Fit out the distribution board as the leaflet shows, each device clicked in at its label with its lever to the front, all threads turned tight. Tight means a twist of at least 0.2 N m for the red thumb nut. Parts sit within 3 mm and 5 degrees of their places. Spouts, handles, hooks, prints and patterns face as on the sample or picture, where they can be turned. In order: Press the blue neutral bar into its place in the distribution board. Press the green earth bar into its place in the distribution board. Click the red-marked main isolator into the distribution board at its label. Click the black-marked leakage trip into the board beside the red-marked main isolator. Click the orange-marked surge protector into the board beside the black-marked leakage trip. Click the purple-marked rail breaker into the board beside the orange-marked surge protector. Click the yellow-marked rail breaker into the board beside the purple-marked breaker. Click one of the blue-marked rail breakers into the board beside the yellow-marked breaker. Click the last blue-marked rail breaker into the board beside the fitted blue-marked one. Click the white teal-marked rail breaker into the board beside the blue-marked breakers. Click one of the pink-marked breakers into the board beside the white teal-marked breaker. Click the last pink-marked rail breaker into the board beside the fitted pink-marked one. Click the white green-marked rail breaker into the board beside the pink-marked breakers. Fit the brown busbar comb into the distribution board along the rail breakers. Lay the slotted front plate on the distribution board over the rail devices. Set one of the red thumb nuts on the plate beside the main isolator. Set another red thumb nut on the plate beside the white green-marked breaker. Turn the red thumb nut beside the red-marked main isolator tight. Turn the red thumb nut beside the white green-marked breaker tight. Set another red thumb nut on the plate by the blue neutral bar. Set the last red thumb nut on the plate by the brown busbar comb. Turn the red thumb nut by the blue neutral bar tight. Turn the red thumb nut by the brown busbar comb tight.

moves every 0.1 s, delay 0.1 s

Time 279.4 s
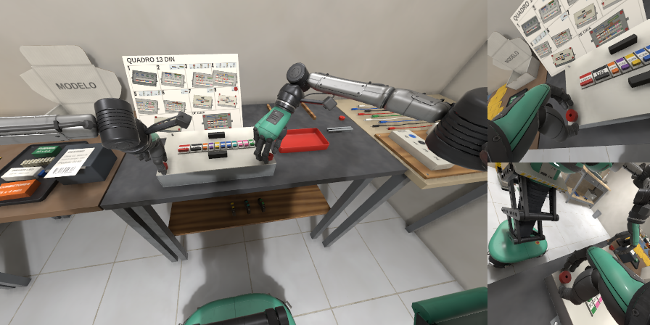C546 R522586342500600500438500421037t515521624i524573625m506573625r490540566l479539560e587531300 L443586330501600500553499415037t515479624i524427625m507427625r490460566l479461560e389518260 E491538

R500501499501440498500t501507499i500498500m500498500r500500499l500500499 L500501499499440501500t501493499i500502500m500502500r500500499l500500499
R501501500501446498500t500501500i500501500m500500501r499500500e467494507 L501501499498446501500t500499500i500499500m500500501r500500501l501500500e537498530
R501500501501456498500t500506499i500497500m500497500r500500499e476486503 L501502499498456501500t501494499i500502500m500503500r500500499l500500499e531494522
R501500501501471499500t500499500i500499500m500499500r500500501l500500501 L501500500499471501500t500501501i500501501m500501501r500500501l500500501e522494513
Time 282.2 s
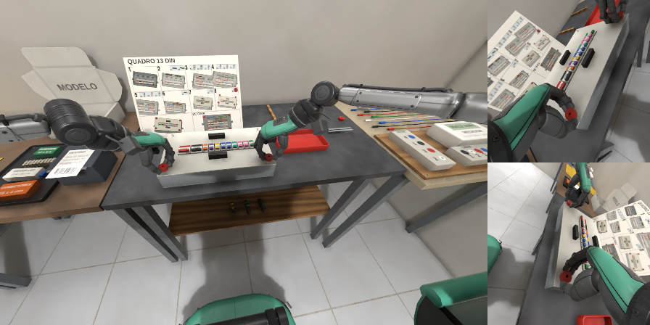C546 R522588342501600499403501525020t516530624i524564625m506564624r490543556l478542551e607523285 L443587330499600499451498413019t516469624i523435625m506435625r490457556l478459551e380519246 E491538

R499500500500538500500e502487494 L500499501500539499500
R499500500499538500500e501499499 L500499501500540499500
R500500501499540500500e499510505 L500499501500543499500
R500500501500544499500 L500499501500548499500
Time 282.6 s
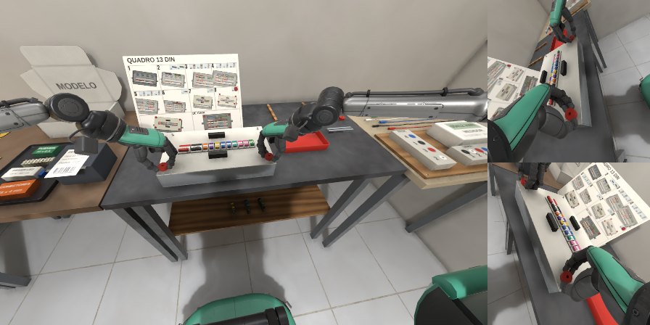C546 R522587342499600499437501577019t514530624i524564625m506564624r490543556l478542551e610520282 L443587330499600500408499461019t516470624i523436625m506435625r490457556l478458551e382527252 E491538

R499500501500549499500 L500499501500553499500
R499500501500554499500 L500499501499557499500e532506543
R500500501500557499500 L500499501499559500500t498486496
R500500501500559499500 L501499500500560500500e542499542
